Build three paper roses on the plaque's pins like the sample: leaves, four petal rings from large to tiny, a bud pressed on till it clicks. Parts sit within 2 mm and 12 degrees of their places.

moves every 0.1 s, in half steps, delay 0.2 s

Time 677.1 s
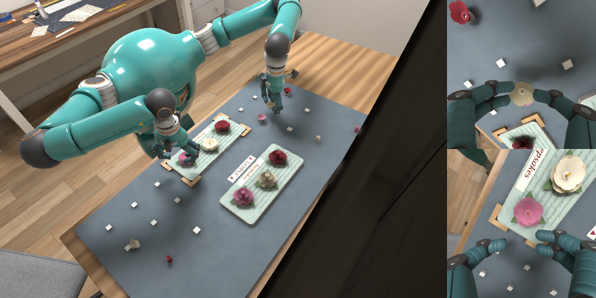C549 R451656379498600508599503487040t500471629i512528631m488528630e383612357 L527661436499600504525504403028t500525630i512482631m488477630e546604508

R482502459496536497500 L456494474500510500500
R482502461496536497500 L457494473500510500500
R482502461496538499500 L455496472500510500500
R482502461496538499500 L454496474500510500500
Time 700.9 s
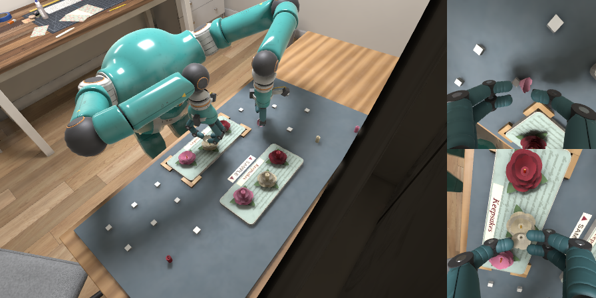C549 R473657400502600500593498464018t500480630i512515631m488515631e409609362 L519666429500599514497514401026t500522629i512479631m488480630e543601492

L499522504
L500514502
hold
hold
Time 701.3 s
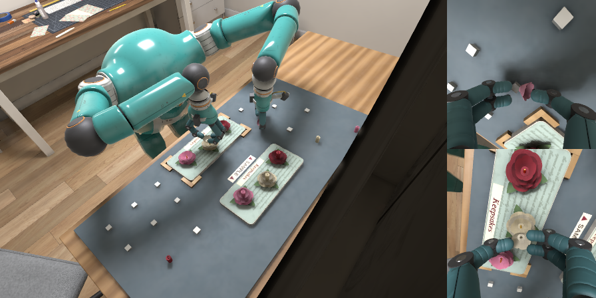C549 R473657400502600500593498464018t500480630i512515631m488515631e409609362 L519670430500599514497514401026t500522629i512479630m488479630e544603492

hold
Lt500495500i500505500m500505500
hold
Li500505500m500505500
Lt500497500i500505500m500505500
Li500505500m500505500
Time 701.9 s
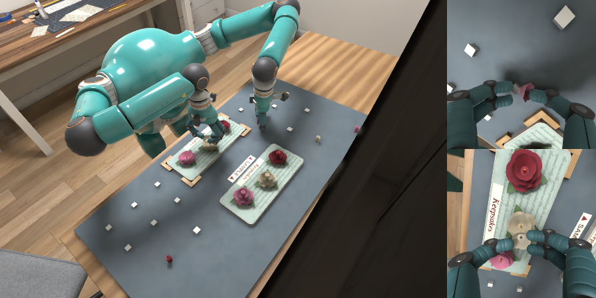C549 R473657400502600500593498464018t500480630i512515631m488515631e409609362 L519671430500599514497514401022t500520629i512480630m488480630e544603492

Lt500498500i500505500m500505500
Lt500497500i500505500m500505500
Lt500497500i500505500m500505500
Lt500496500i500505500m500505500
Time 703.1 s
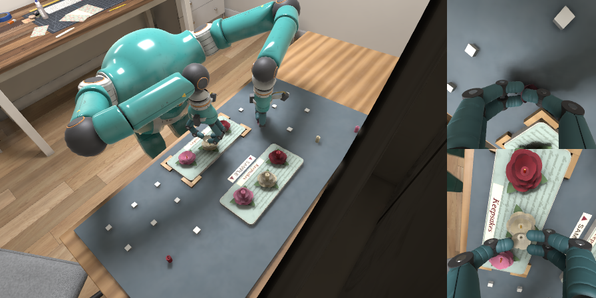C549 R473657400502600500593498464018t500480630i512515631m488515631e409609362 L519671430500599514497514401000t500508630i512495631m488495631e544603492

L541472511471500502500t500499500i500502500m500502500
L550492513465500501500
L551514511465500501500m500501500
L543528509467500501500t500499499
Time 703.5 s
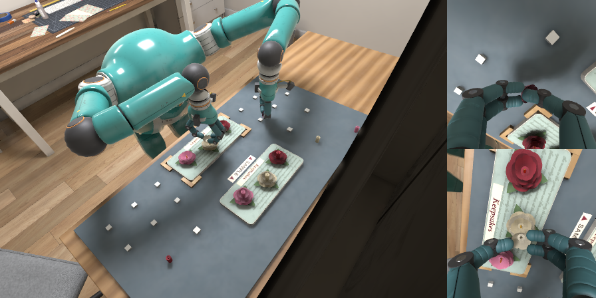C549 R473657400502600500593498464018t500480630i512515631m488515631e409609362 L523663431500600503497503400000t500509629i512496630m488496630e546602503

L525534505478500499500i500501499
L510534502488500499500
L500528500
L500520500
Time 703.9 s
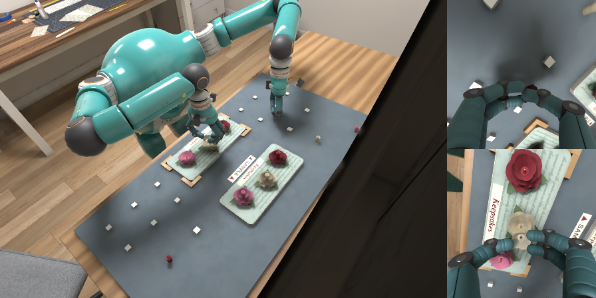C549 R473657400502600500593498464018t500480630i512515631m488515631e409609362 L533668432499597478497478403000t500509629i512496631m488496631e547608519

L500512500
Le498494500
L500500500
hold
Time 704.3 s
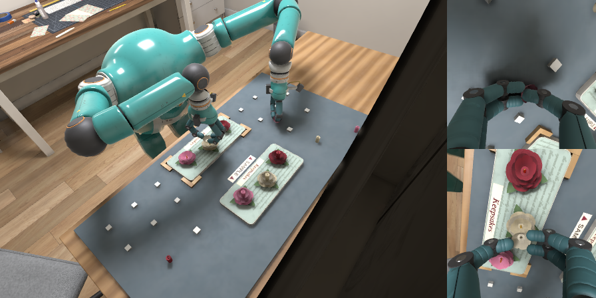C549 R473657400502600500593498464018t500480630i512515631m488515631e409609362 L533672432499597476497476403000t500509629i512496630m488496631e548610520

hold
hold
L500500502t500501500i500499500m500499500
L499500504t500502500i500498500m500498500
L501500504t500504500i500496500m500496500
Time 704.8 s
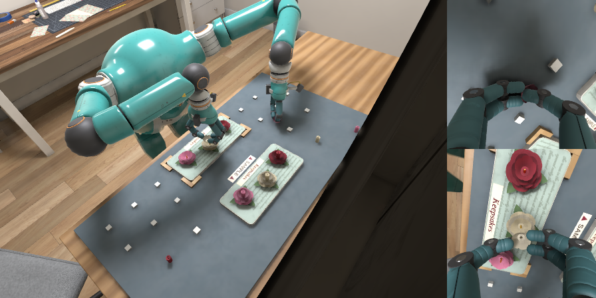C549 R473657400502600500593498464018t500480630i512515631m488515631e409609362 L533672432499597476497476403000t500509629i512496630m488496631e548609520

Lt500505500i500495500m500495500
L500498500t500505500i500491500m500491500
L500494500t500503500m500493500
L500490500t500501500
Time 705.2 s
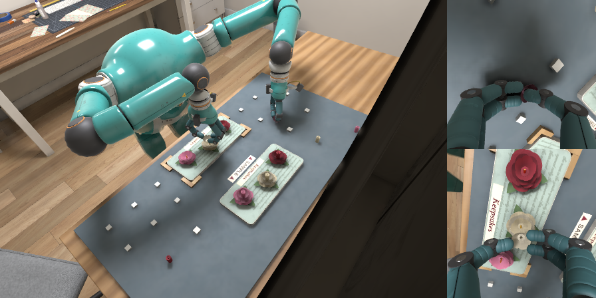C549 R473657400502600500593498464018t500480630i512515631m488515631e409609362 L534672433499597476497476403001t500512629i512494630m488494631e548609521

L500486500
L500480500
L500472500
L500468500
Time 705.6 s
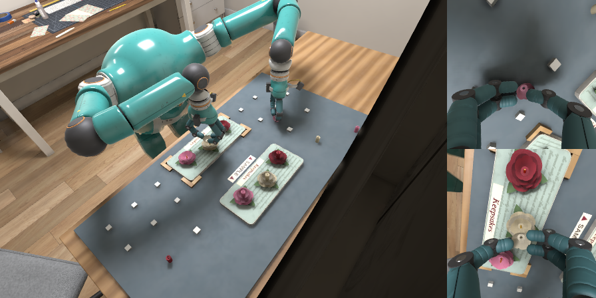C549 R473657400502600500593498464018t500480630i512515631m488515631e409609362 L534670433499597476497476403012t500515629i512486630m488486631e547608521

L500470500
L500476500
L500486500
hold
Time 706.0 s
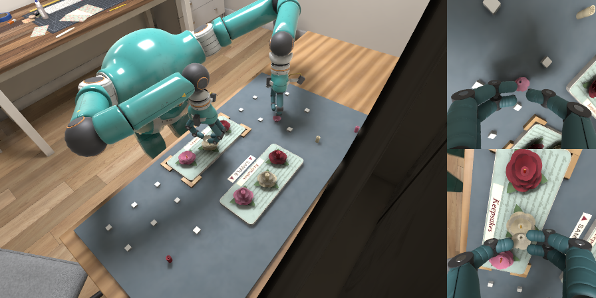C549 R473657400502600500593498464018t500480630i512515631m488515631e409609362 L533665433499597476497476403012t500515629i512486630m488486631e547607521

hold
hold
L500502500507512497500t500507500i500493500m500492500
R500498502502500502500 L500504498513524497500t500515501i500485500m500485500
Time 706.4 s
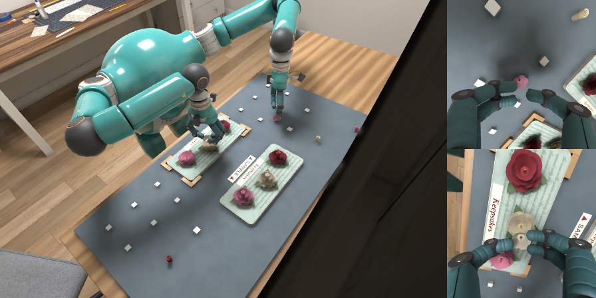C549 R473657400502600500593498464018t500480630i512515631m488515631e409609362 L534662433499597476497476403012t500515629i512486630m488486631e547607521

R500498502501500504500 L499504496515530495500
L499504496517532495500t500510501
R502500500 L501504496517534495500e498490459
L501504496517534495500m500498500
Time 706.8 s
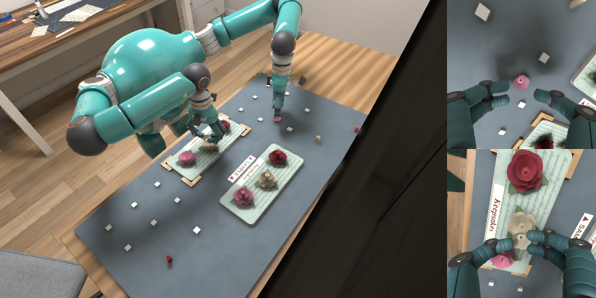C549 R473657401500600500593500464018t500480630i512515631m488515631e409609362 L533663433498599484482484403034t500526630i512475631m488475631e547606516

L501502494518532494500t500500499
L501504494515528495500
L499502496509516498500
L500500500502506498500
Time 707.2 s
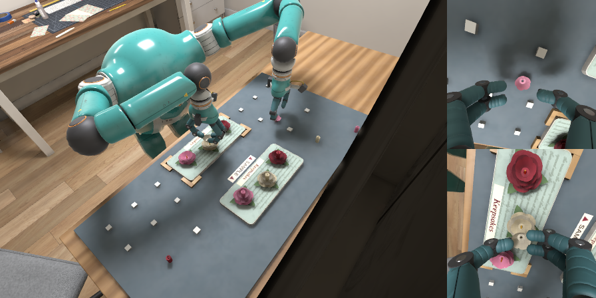C549 R473657401500600500593500464018t500480630i512515631m488515631e410609362 L534664432500600499455499410042t500531630i512471631m488471631e547605508

hold
hold
R500500502 L500514500t500495500i500504500m500504500
R501502504 L500530500t500494500i500505500m500505500
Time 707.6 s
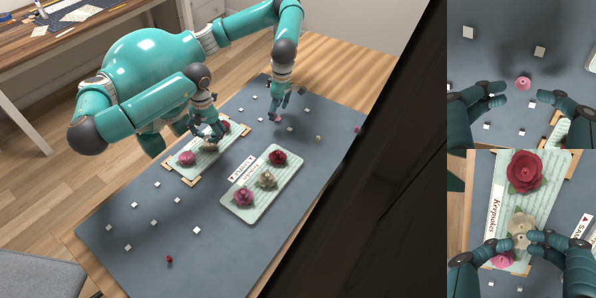C549 R473657401500600500593500464018t500480630i512515631m488515631e410609362 L534664432501600501451501413042t500530629i512471631m488471631e547605505

R503506507 L500538500i500505500m500505500
R505508507 L500534500t500497500i500505500m500505500
R503508507 L500522500i500505500m500505500
R503508507 L500510500t500498500i500505500m500505500
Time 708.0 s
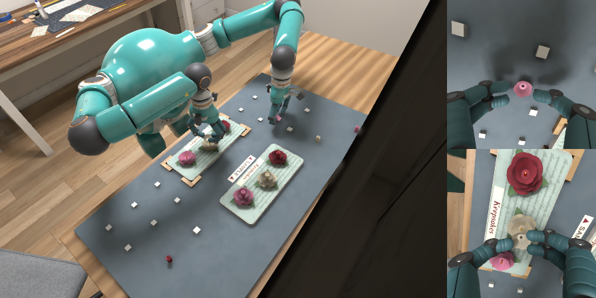C549 R473658402500600500593500464018t500480630i512515631m488515631e410609363 L534670432501600501451501413032t500525629i512476631m488475631e547606505

R501508504500502502500 Lt500498500i500505500m500505500
R500508500 Lt500497500i500505500m500505500
R500508500500500500500 L500500500t500496500i500505500m500505500
R500510500 Lt500496500i500505500m500505500
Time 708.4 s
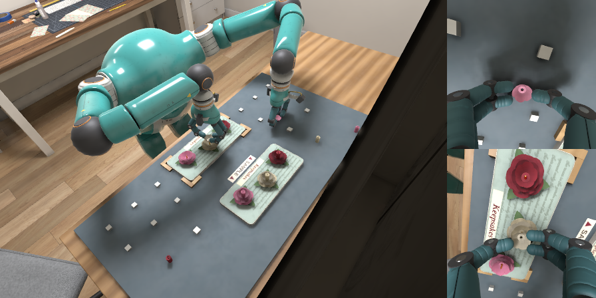C549 R474660403499600500593501463018t500480630i512515631m488515631e412610363 L534672432501600501451501413025t500523630i512481631m488481631e548608505

R500512500 Lt500501500i500502500m500501500
R500512500 Lt500500499i500500499m500501499
R500508500 Lm500500499
Lt500497499i500501499m500502499
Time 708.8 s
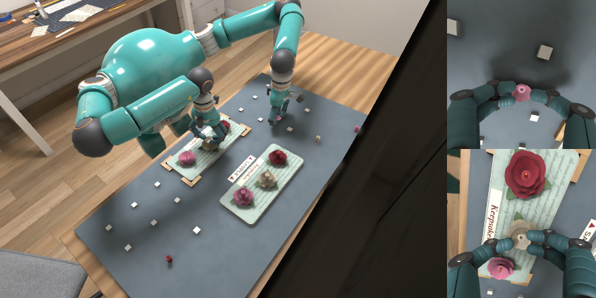C549 R474662403499600500593500463018t500480630i512515631m488515631e412611363 L534672432501600501451501413020t500522630i512484631m488484631e548608505

hold
Li500502500
Rt500501500m500499500
Ri500499500 L500494500
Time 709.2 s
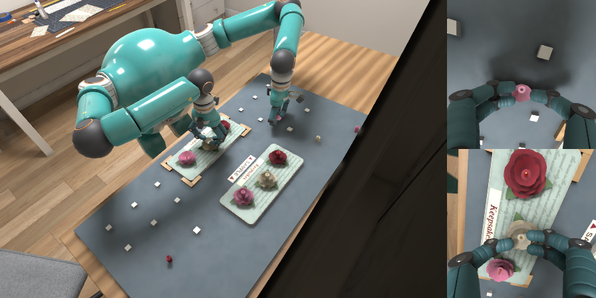C549 R474663403499600500593500463018t500480630i512515631m488515631e412612362 L534672432501600501451501413019t500521629i512484630m488484630e548608505

Rt500499500i500501500m500501500 L496484497
Rt500498500i500503500m500503500 L487472493
R500498500t500496500i500504500m500504500 L476466487
R500488498t500495500i500508500m500508500 L458466477502502500500e488476469
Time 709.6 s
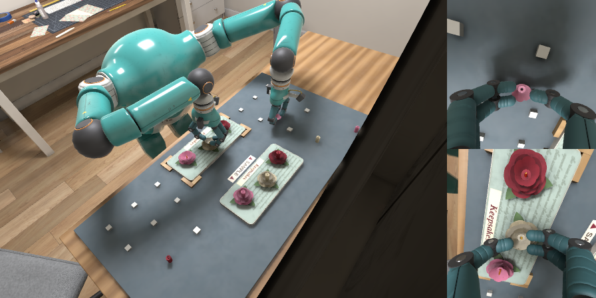C549 R474663403499600500593501463018t500480630i512515631m488515631e412612362 L533670432501600501451501413019t500520629i512485630m488485630e547607505

R498476491t500497499 L441470469502504500500e485476456
R494470472500496500500i500505499 L432474463500504500500e482478449
R489472447500490500500i500502499 L428480462500504500500e481480447
R482482421500482500500 L429480460500506500500e477480444
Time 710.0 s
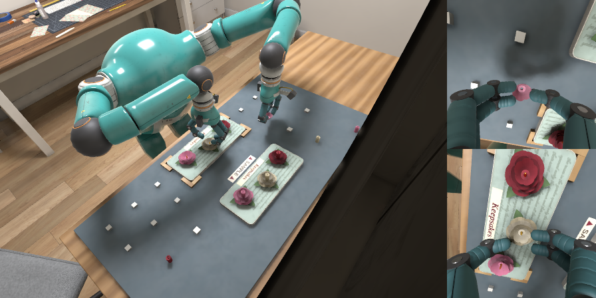C549 R473659401499600500593501464030t500475630i512522631m488522631e411611363 L523663426501600502450502414018t500520629i512485630m488485630e545603498

R475496403500476500500 L428482462500506502500e473480443
R475502397500470500500t500501500 L429484460500504502500e473484445
R475502397500466500500m500499499 L428488462500506500500
R476504399500464500500 L428492462500506500500
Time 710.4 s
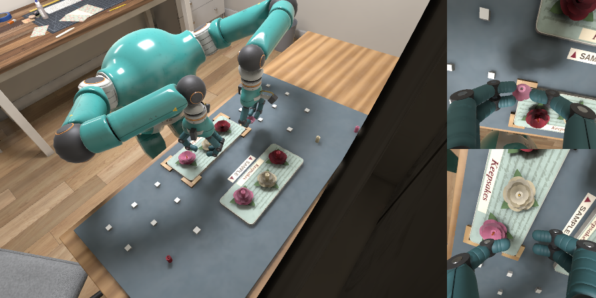C549 R469656384500600500598500478031t500475629i512523631m488524631e402611359 L508658418501600501446502416018t500520629i512485630m488485630e540598486

R478506401500464500500 L428494462500506500500
R479506408500464500500 L429498460500506502500
R478504410500462500500 L427500460500506502500
R478504410500462500500e480504498 L426502462498506500500e452490445
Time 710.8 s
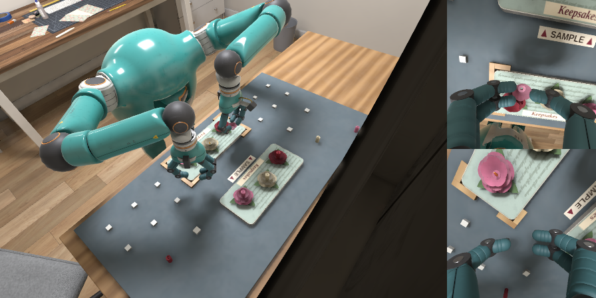C549 R464657362500600501600500504030t500476629i512523631m488523630e393615356 L492657410501600502443502418018t500520629i512485630m488485630e533596473

R479506408500464500500 L428502462498506500500
R479506406500464498500 L428502462500504500500
R478508401500462498500 L429502460500504502500
R476506399498464500500 L429502460500504502500
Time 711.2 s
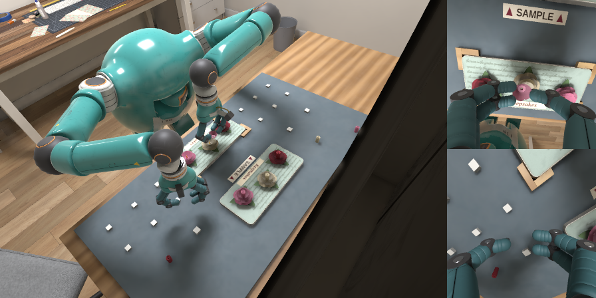C549 R460658345500600501596499528030t500476629i512523631m488523630e389617356 L478657403501600501439502420018t500520629i512485630m488485630e523595461

R476506399498466500500 L430504463500504500500
R479508406498472500500 L441506469498504500500
R480512418500478500500 L454506476
R489518447500486500500 L469506483
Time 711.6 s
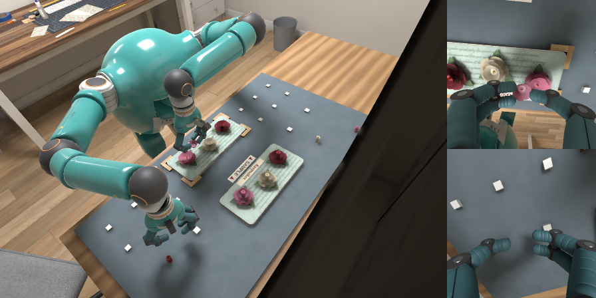C549 R454659320501600502584498554030t500476629i512523631m488523630e390620355 L461658393501600502437502422018t500520629i512485630m488485630e511596450

R495520474498492500500 L482506490500502500500
R498514491 L491504494
hold
hold
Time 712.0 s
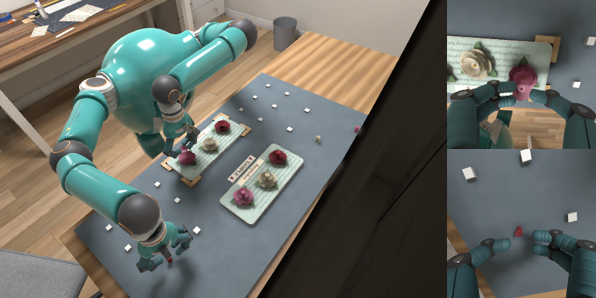C549 R452663310502600502579498561030t500476629i512523631m488523630e395622356 L455659390501600501436501423018t500520629i512485630m488485630e504597446

hold
hold
R502510500t500504500i500496500m500496500 L502500500
R502522498i500495500 L504502499498500502500
R502528498t500504500i500495500m500496500e498506500 L507504497
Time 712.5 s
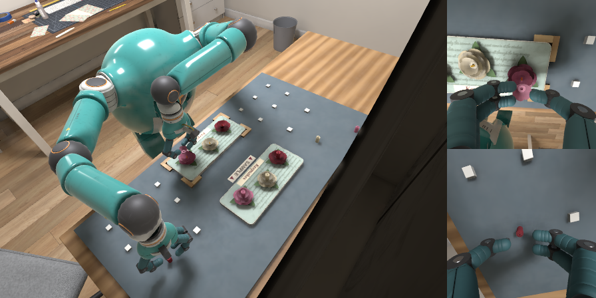C549 R452663310502600501579498561030t500476629i512523631m488523630e395622355 L455659390501600501436501423018t500520629i512485630m488485630e504598445

R502526498t500503500i500495500m500496500 L507506495497498504500
R502516500i500495500m500496500 L507506497
R500508500t500503500i500495500m500496500 L504506499500500502500
R500502500t500503500i500495500m500496500 L502506498
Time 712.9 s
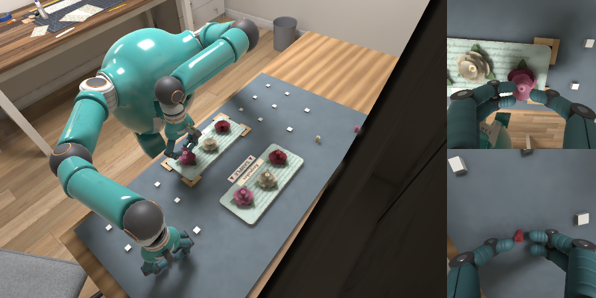C549 R452669310501600501579498561020t500481629i512517631m488518630e394623355 L456660389499600499436499423018t500520629i512485630m488485630e505598446

Rt500504500i500495500m500496500 L502508498
Rt500504500i500495500m500496500 L500510498498500500500
Rt500504500i500495500m500496500 L500510500
Rt500504500i500495500m500496501 L500510500e498498500
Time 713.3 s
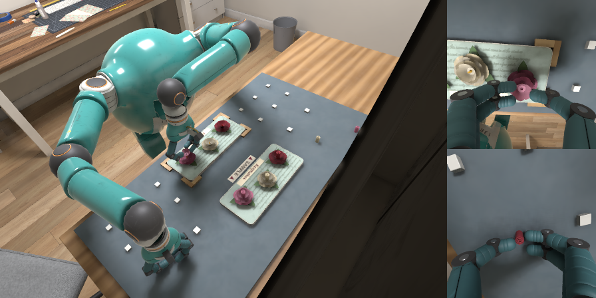C549 R452669310502600501579498561011t500484630i512512631m488513630e394624355 L456662389499600499436498423018t500520629i512485630m488485630e506599446

Rt500499500i500501500m500496501 L500512500e498498500
Ri500501499m500495500
Ri500501499m500495500 L500504500
Rt500503499i500497499m500499499
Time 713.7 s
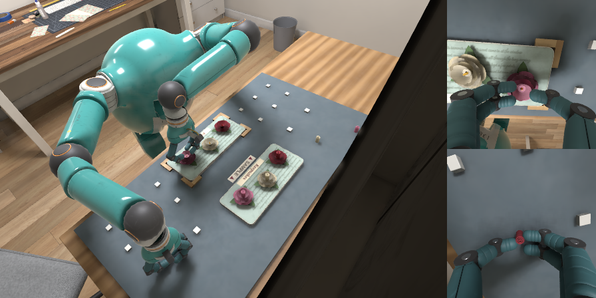C549 R452669310502600501579498561007t500486630i512510631m488510631e394624355 L456664389499600498436498423018t500520629i512485630m488485630e506599446

hold
Rt500503499
Ri500497499
Lm500501500
